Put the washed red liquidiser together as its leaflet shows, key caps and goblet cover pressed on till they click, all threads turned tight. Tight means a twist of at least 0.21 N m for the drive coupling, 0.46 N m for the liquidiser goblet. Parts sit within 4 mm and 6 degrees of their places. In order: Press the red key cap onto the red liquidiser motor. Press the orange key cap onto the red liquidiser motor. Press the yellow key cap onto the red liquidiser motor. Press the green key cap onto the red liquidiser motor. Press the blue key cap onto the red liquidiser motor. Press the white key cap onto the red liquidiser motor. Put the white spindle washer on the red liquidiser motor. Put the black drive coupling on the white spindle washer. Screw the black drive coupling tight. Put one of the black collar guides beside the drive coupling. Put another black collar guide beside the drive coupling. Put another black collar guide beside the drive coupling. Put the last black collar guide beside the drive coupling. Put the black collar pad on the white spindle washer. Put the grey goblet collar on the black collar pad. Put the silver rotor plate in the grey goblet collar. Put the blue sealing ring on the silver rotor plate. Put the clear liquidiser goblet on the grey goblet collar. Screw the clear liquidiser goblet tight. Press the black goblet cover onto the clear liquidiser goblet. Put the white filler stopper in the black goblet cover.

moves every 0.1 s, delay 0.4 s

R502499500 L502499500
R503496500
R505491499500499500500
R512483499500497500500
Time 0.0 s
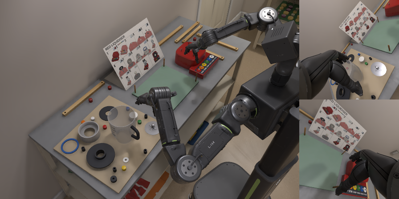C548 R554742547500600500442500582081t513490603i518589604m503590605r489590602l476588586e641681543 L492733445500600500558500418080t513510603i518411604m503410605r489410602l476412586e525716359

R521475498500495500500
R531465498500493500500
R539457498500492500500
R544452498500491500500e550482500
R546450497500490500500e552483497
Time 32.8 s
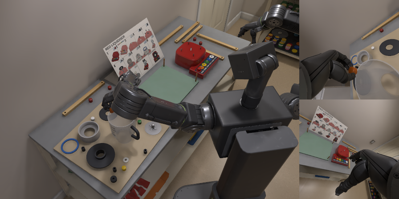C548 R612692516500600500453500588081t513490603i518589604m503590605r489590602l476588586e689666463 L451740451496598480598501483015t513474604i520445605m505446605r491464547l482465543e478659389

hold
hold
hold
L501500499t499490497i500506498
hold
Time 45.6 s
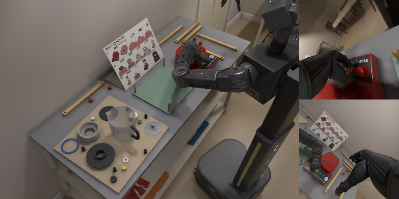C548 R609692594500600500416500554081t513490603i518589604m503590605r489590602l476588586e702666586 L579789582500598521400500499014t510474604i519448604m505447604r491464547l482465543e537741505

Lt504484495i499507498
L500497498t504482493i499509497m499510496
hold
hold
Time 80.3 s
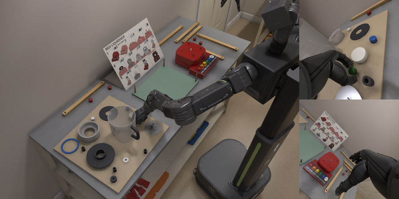C548 R609692594500600500416500554081t513490603i518589604m503590605r489590602l476588586e702666587 L479796475500600500596500526033t512484604i520437606m506438606r492466555l482467550e528712422

Lt501493499i500507499m500506499r500500499l500500499
Lt501489498i499507499m499507499r500500497l500500498
Lt501491498i499505499m499504499
L501495500l501500498
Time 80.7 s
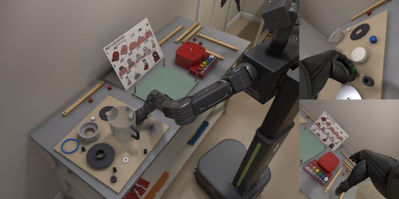C548 R608692594500600500416500554081t513490603i518589604m503590605r489590602l476588586e702666587 L478796475500600500596500526020t512477604i520445605m506444605r492466555l482467550e528712422

L501487500r500500498l501500498
L502482501500501500500r500500498
L503481504500503500500
L506483509499507500500r499500498l500500498
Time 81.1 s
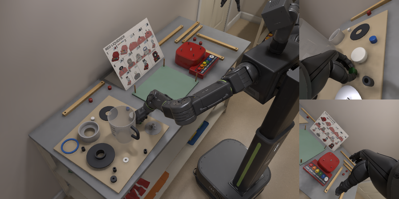C548 R609692594500600500416500554081t513490603i518589604m503590605r489590602l476588586e702666587 L479796475500600500596500526016t512476604i520447605m505447605r492466553l482467549e528712422

L509484518500513500500
L512484525500518500500
L514484530500522500500t500492498r500499498l500499498
L516484532500524500500
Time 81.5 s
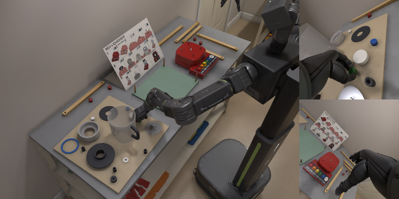C548 R608692594500600500416500554081t513490603i518589604m503590605r489590602l476588586e702666587 L479791476500600500597500525016t512476604i520447605m505447605r492466551l483467547e529710421

L516484533500525500500
L517484534500525500500
L517484534500525500500t501491497i499506498m500504498r500499499l500499499
L517484534501526500500
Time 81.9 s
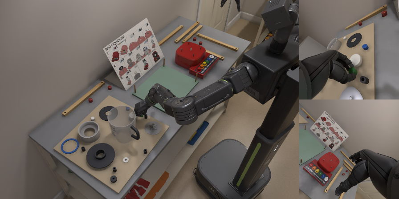C548 R608692594500600500416500554081t513490603i518589604m503590605r489590602l476588586e702666587 L482786484500600500600500506016t512476604i520447605m505447605r492466549l482466544e529709420

L517484534501526500500t501490497
L518485534501526500500r500499500
L519484533500525500500t501488497m500505498
L520484533500525500500
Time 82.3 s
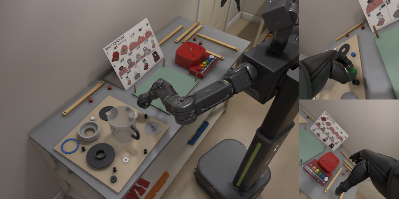C548 R609692594500600500416500554081t513490603i518589604m503590605r489590602l476588586e702666587 L487781495500600499598500478015t512476604i520448605m505447605r492465547l482465543e529709421

L521484533500525500500
L522484533500525500500
L523484533500525500500
L524483533501526500500e492506513
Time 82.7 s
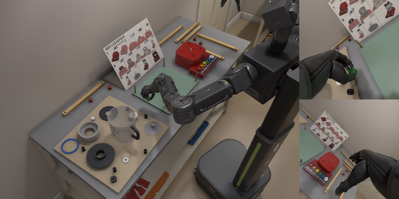C548 R609692594500600500416500554081t513490603i518589604m503590605r489590602l476588586e702666587 L493776505499600499587500451015t512475604i520448605m505448605r492464547l482465543e528710423

L525483532501526499500e492504515
L526482532501526500500
L528482532500525500500
L529483531500525500500
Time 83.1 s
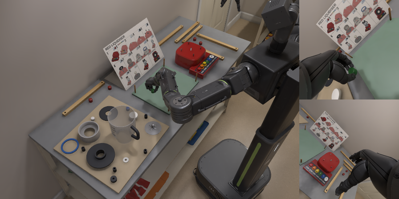C548 R609692594500600500416500554081t513490603i518589604m503590605r489590602l476588586e702666587 L499772515499600499573500431015t512475604i520448605m505448605r492464547l482465543e526712425

L530483531500525500500
L530483531500525499500
L531484530500526499500
L531485529500526500500
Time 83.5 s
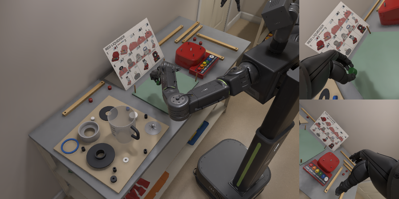C548 R609692594500600500416500554081t513490603i518589604m503590605r489590602l476588586e702666587 L508766527499600500547500412015t512475604i520448605m505448605r492464547l482465543e523715432

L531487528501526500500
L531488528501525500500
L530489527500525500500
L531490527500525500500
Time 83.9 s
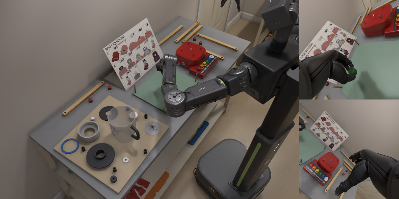C548 R609692594500600500416500554081t513490603i518589604m503590605r489590602l476588586e702666587 L516762535500600499524499403015t512475604i520448605m505448605r492464547l482465543e521717438

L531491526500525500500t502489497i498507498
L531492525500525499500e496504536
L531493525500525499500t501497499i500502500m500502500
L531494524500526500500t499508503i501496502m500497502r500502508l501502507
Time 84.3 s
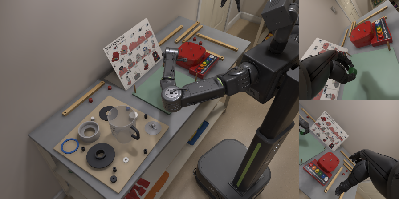C548 R609692594500600500416500554081t513490603i518589604m503590605r489590602l476588586e702666587 L526758545499600500496500400015t512475604i520447605m505448605r492464547l482465543e519720447

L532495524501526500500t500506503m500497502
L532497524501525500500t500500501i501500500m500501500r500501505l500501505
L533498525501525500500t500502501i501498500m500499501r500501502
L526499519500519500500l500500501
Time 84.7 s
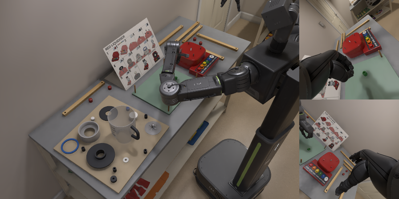C548 R609692594500600500416500554081t513490603i518589604m503590605r489590602l476588586e702666586 L536755553500600499468499405000t513465601i519454603m505453603r492464547l482465543e518721459

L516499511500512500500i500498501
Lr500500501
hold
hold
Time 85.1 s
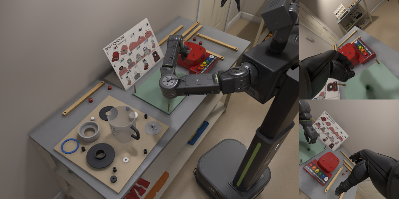C548 R609692594500600500416500554081t513490603i518589604m503590605r489590602l476588586e702666586 L546754561500600500443500418004t513469604i520452605m505451604r492466554l482467549e518723471

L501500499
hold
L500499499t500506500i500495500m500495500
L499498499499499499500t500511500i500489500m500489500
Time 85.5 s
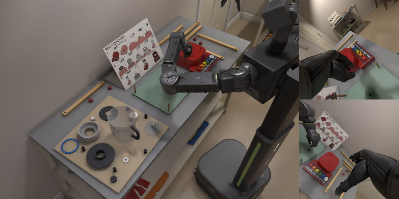C548 R609692594500600500416500554081t513490603i518589604m503590605r489590602l476588586e702666586 L550754564500600500435499424009t513471604i520449606m505450605r492467556l482467550e519724477

L497501499498497497500t500511500i500489500m500489500
L494508499496495494500
L491517498494492491500
L488525498492489489500
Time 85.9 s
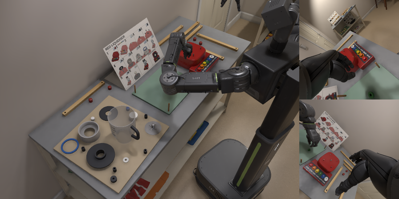C548 R609692594500600500416500554081t513490603i518589604m503590605r489590602l476588586e702666586 L550754564500600500435500424014t513474604i520447606m505447605r492466556l482467550e519724477

L486529498491487487500t500501500
L485532498490486485500
L484533497491485484500
L484534497491485484500
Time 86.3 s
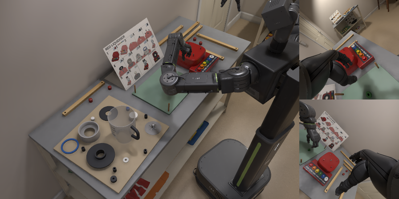C548 R609692594500600500416500554081t513490603i518589604m503590605r489590602l476588586e702666586 L548756564505600496438500422032t513483604i520438606m505438605r492466556l482467550e519725476

L484534497492485484500
L484534497493485484500
L484534497494485484500
L484533496495486484500
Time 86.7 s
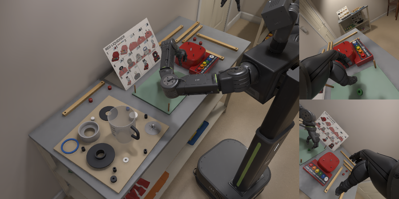C548 R609692594500600500416500554081t513490603i518589604m503590605r489590602l476588586e702666586 L543768563525596487452500412033t512484604i520438606m505438606r492466556l482467550e521731475

L486530497496487485500
L489526497497489487500
L493522497498492491500
L496519498499495495500e504507504
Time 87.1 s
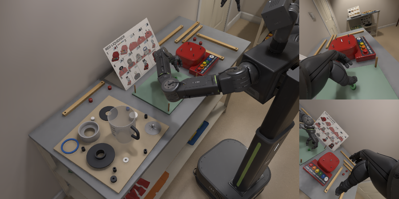C548 R609692594500600500416500554081t513490603i518589604m503590605r489590602l476588586e702666586 L539777563542589485466500406033t512484604i520438606m505438606r492466556l482467550e522736475

L499514499
L500509499
hold
L501501499500500500500
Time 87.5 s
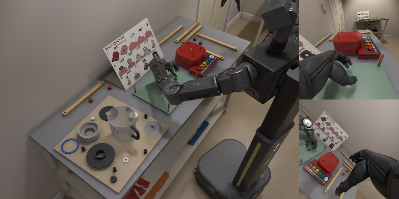C548 R609692594500600500416500554081t513490603i518589604m503590605r489590602l476588586e702666586 L535787562558581488479500402033t512484604i520438606m505438606r492466556l482467550e525742475

hold
L501499499
hold
hold
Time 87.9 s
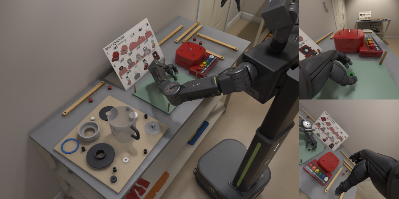C548 R609692594500600500416500554081t513490603i518589604m503590605r489590602l476588586e702666586 L535790562559580488480500402033t512484604i520438606m505438606r492466556l482467550e525742475

L500499499
hold
L500499499
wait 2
L501506499
L501512499
L501518500
L501518500
L501513500
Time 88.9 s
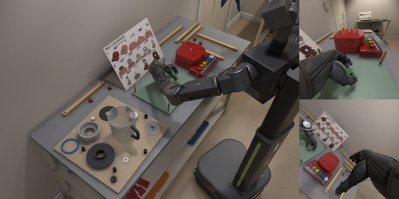C548 R609692594500600500416500554081t513490603i518589604m503590605r489590602l476588586e702666586 L535790562559580488480500402033t512484604i520438606m505438606r492466556l482467550e525742475

hold
hold
hold
hold
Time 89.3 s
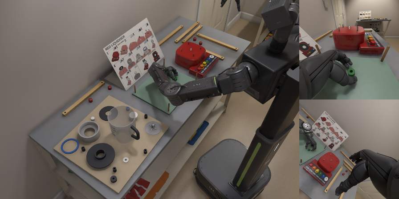C548 R609692594500600500416500554081t513490603i518589604m503590605r489590602l476588586e702666586 L535796562559580488480500402033t512484604i520438606m505438606r492466556l482467550e527745477

hold
Lt500494500i500507500m500506500
Lt500489500i500512500m500511500
Lt500496499i500502499m500503499r500500499
Lt501492498i499504498m500506498r500500498l500500498
Lt501488497i499506498m500507498r500500497
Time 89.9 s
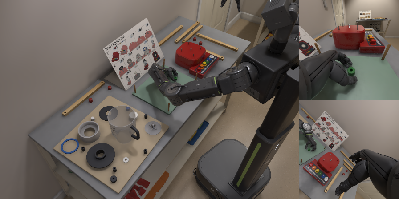C548 R609692594500600500416500554081t513490603i518589604m503590605r489590602l476588586e702666587 L535796562559580488480500402032t513483604i520439606m505438605r492466556l482467550e527745477

Lt501490498i499506499m500506499
Lt500494499i500504500m500503500r500500498l501500498
Lr500500498
L501498499r500500498l501500498
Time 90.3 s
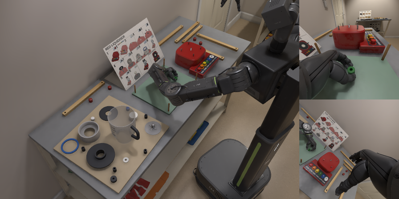C548 R609692594500600500416500554081t513490603i518589604m503590605r489590602l476588586e702666587 L535796562559580488480500402017t513474603i520445605m505445605r492466554l482467549e527745477

L501496499m499503499r500500498l500500498
L501493499500500502500
L501491500500500505500t501493499i499505499m500504499r500500498l500500498
L502491499501500509500
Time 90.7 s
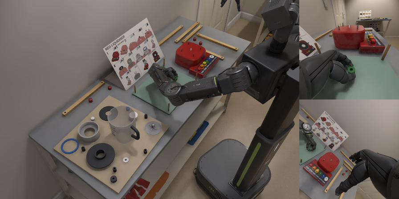C548 R609692594500600500416500554081t513490603i518589604m503590605r489590602l476588586e702666586 L535796562559580488480500402016t513474604i520446605m506445605r492467551l483467547e527745477

L503492499503500513500
L504494499504500517500
L504496499505500521500t501491497r499499499l500499499
L505497499505500523500
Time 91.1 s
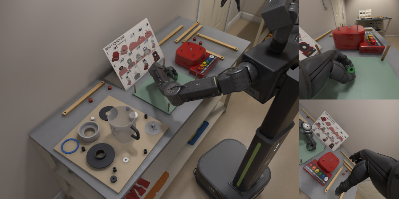C548 R609692594500600500416500554081t513490603i518589604m503590605r489590602l476588586e702666586 L535795562557582488480499402016t512475604i520446605m505446605r492467550l482467545e526744476

L505498498505500524500
L505498498505500525500e493487489
L505498498505500525500t501490497i499506498m499504498r500499499l500499499
L506498499505501525500t501489497i499507498m499505498
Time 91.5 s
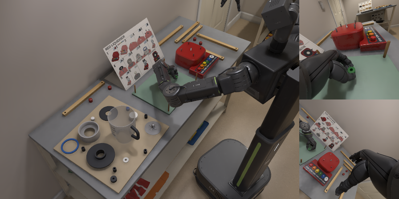C548 R609692594500600500416500554081t513490603i518589604m503590605r489590602l476588586e702666586 L535793562537593492480500402015t513474604i520446606m506446605r492466548l482466544e524740471

L506499498505501525500r500499499
L506500499505501525500r500499500
L505500498505500525500r500499500
L505500499505500525500
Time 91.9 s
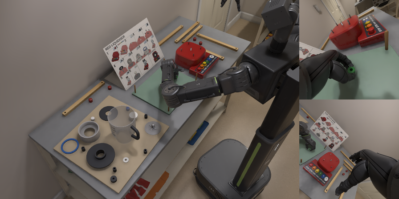C548 R609692594500600500416500554081t513490603i518589604m503590605r489590602l476588586e702666586 L536793562510599498480500402015t513474604i520446605m505446605r491465547l482465543e522737467

L505500499505500525500t501493498i499505498m501502499
L505501499505500525500t501491498m500503499
L505501499506500525500t501493498m500502499
L504502499505500524500t501491498m500503499
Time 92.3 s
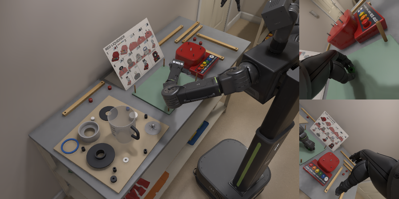C548 R609692594500600500416500554081t513490603i518589604m503590605r489590602l476588586e702666586 L536794561482598503480499402015t512474604i520446605m505447605r492464547l482465543e522737466

L504503499505500523500t502490497i499506498
L503504499504500520500t502489497m500504499
L503505499503500516500
L502505499502500511500t501491498i499506499
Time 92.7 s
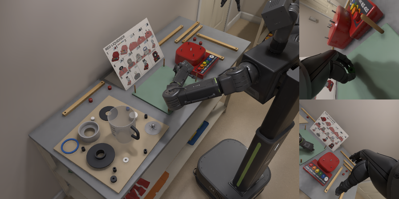C548 R609692594500600500416500554081t513490603i518589604m503590605r489590602l476588586e702666586 L537794562457590509480500402015t512474604i520446605m505446605r492464547l482465543e524741466

L501504499t500493498i499505499m500502499
L501503499
hold
hold
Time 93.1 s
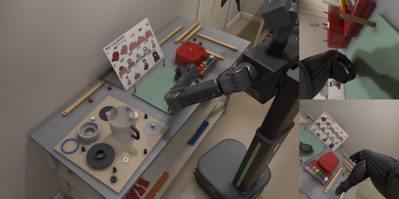C548 R609692594500600500416500554081t513490603i518589604m503590605r489590602l476588586e702666586 L537795562441580512480500402015t513474604i520446605m505447605r492464547l482465543e526745467

hold
hold
hold
L500500499
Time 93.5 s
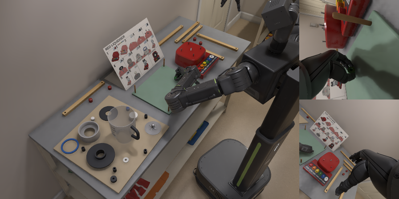C548 R609692594500600500416500554081t513490603i518589604m503590605r489590602l476588586e702666586 L537796561438578512480500402015t512474604i519446605m505446605r492464547l482465543e527746467

L500501499
hold
hold
Lt502491497m500503499
Lt502490497i500506498m500504499
